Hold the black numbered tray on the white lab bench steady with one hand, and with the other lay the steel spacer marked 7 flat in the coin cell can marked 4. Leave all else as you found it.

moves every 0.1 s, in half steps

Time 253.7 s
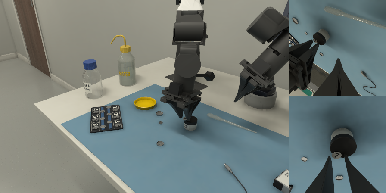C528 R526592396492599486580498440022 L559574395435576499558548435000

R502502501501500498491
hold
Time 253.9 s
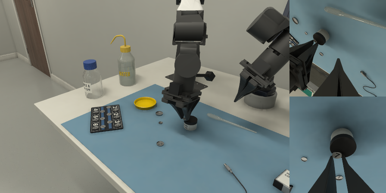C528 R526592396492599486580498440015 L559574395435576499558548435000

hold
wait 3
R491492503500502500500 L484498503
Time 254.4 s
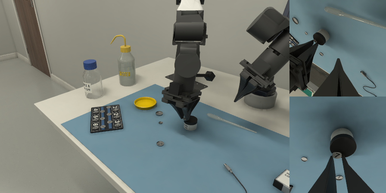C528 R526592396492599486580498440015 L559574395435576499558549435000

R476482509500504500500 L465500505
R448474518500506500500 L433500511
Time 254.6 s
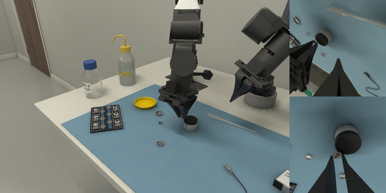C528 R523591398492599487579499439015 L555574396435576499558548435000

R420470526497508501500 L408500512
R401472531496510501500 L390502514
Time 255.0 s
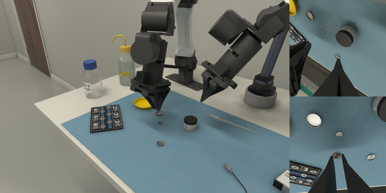C528 R504587404489599487575499433015 L534575398434575499558549435000

R399486532497510501500 L393510511
R396492535499512502500 L391512512
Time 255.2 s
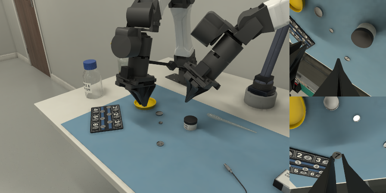C528 R493585407488598486572499431015 L523575400434575499558549435000

R399496536502510501500 L393512513
R404500536500510500500 L395516512
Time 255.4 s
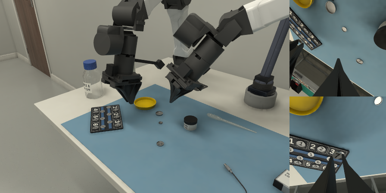C528 R483585410486598487569500428015 L512576401434575499557550435000

R402502535500510500500 L393520511
R402504535500510500500 L398528510
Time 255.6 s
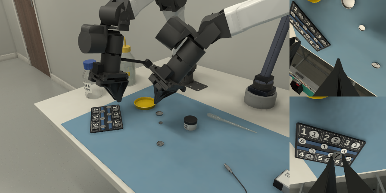C528 R473585413486598487567500425015 L501578402434575499557550435000

R400506534499510502500 L400536509
R409510533499510502500 L413546507499500497500
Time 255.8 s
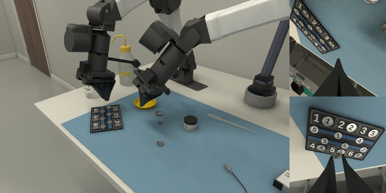C528 R463586417484598487564501423015 L491581404433575499557550435000

R424510527500508500500 L429552504
R448514518 L458548501
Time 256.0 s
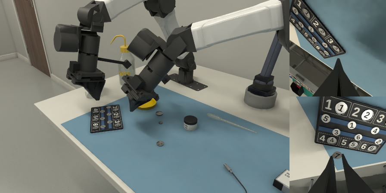C528 R456587419483598488562501421015 L485585404433575499557550435000

R469514511499504497500 L482538498
R485512506 L496524499
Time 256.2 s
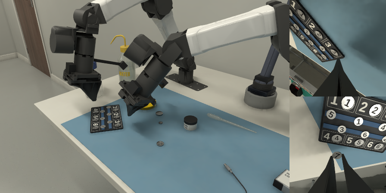C528 R454588420484598488561500421015 L484588404434575498558549435000

R493506502
hold
hold
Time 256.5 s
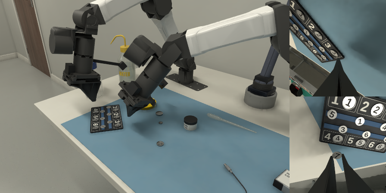C528 R454588420484598488561500420015 L484588404434575498558549435000

L485508506
L469510511
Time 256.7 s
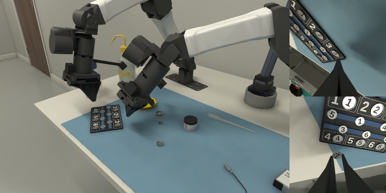C528 R454588420484598488561500420015 L482589405434575498558549435000

L453518516
L451526522
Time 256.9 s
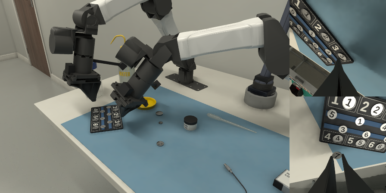C528 R454588420484598488561500420015 L477590407433575498557550435000

R496512499 L465532518
R497522497499500497500 L491540508500500494500
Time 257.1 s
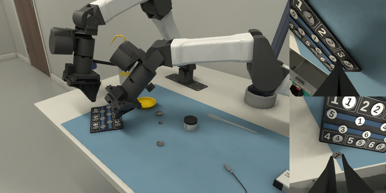C528 R454589420484598488561500420015 L473592408433574499557550435000

R501536498499500496500 L522566499495502484500
R503544499500500494500 L536576499492502479500
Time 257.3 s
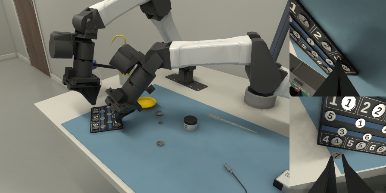C528 R454592420485598487561499421015 L474595408435576498558549434000

R504538501500500494500 L534572494492500479500
R500528500499500496500
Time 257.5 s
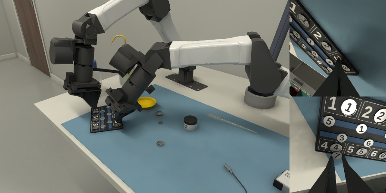C528 R454595420487598487561498421015 L474595408435576498558548435000

hold
hold
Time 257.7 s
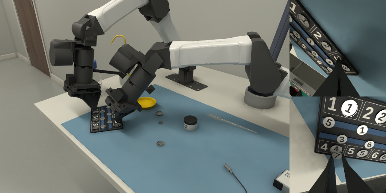C528 R454596420487598487561498421015 L474595408435576498558548435000

hold
R499512502501498498500
R499518502501496498500
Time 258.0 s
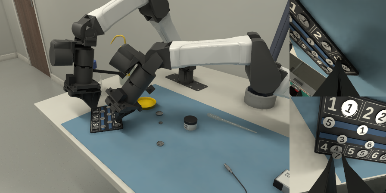C528 R454596420487598488561498421015 L474595408435576498558548435000

R499518502
R499514504
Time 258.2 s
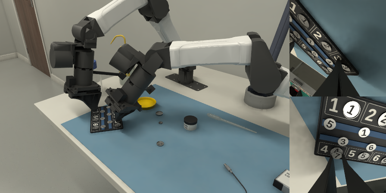C528 R454598420487598488562498422015 L474595408435576498558548435000

R499510502498498499500
R500510500
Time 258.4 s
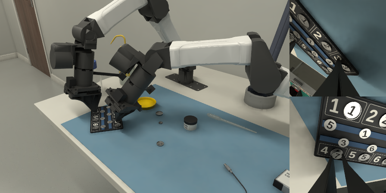C528 R454598420487598487562498422015 L474595408435576498558548435000

hold
hold
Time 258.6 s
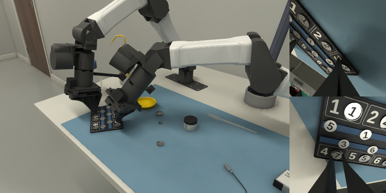C528 R454599420488598487563498422015 L474595408435576498558548435000

R499504502500500500504
hold
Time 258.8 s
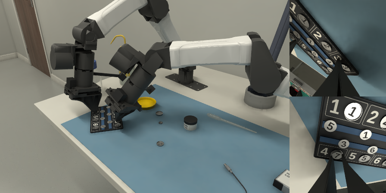C528 R454599420487598487563498422018 L474595408435576498558548435000

hold
hold
R500504500
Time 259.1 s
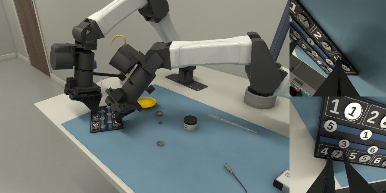C528 R454599420487598487563498422019 L474595408435576498558548435000

R500494500
R501478504500500500515
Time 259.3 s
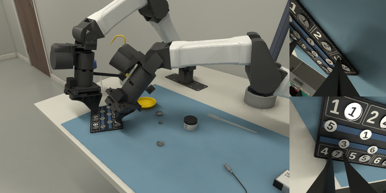C528 R454598420488598488563498422019 L474595408435576498558548435000

R504456508
R507434511498500499533 L529566495494502481500
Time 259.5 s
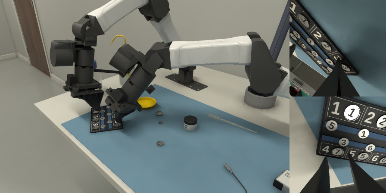C528 R455594421489599488563498422045 L474594408435576498558549435000

R516424516 L515534499497500491500
R523430525497500501520 L502502507501500498500
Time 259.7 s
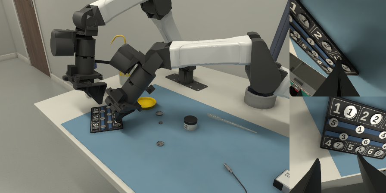C528 R457587423488599487563497422071 L474594408434575498558549435000

R530442531 L501484504500500500500
R532456532 L504466508500502500540
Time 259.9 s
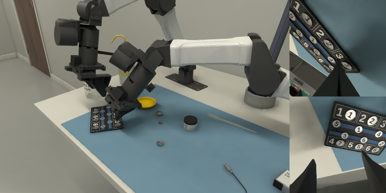C528 R459582425488598487563497422075 L474591408434575498558549435000

R527472526 L513442498500500500540
R520482517 L530428493500500500540
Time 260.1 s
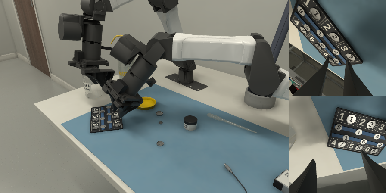C528 R462580428488598487563497422075 L475586407434575498558549435039

R513490511500500500500 L547428490500502500540
L556432485500502500529
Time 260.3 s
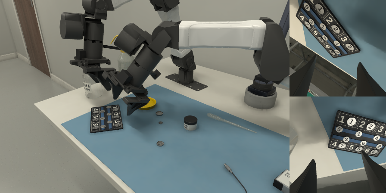C528 R463579428488598487563498422075 L481581405436577498559547435075

L542444489
L526460492
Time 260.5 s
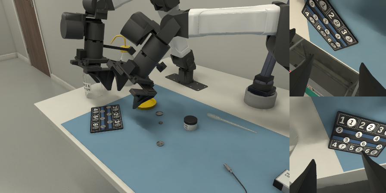C528 R463579428488598487563498422075 L484576404435576498558548435075

L513480494
L508500496
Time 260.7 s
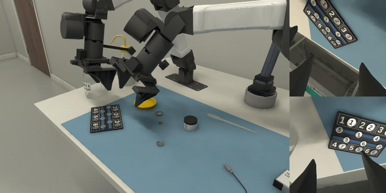C528 R463579428488598487563498422075 L485574404434575498558549435075

hold
hold
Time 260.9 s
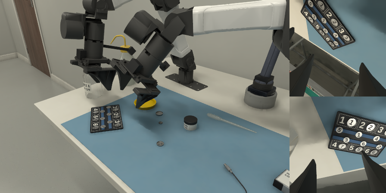C528 R463579428488598487563498422075 L485573404434575498557550435075

hold
hold
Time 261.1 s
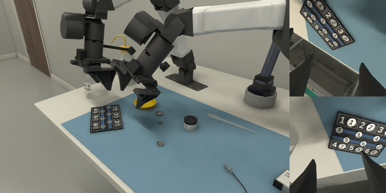C528 R463579428488598487563498422075 L485574404434575498558549435075

hold
hold
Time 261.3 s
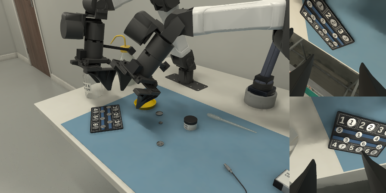C528 R463579428488598487563498422075 L485574404434575498558549435075

hold
hold
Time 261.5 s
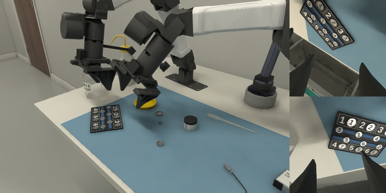C528 R463579428488598487563498422075 L485574404434575498558549435075

hold
hold
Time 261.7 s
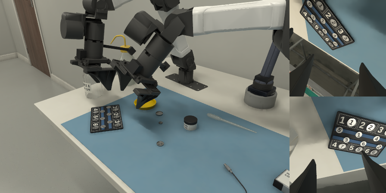C528 R463579428488598487563498422075 L485574404434575498558549435075

done
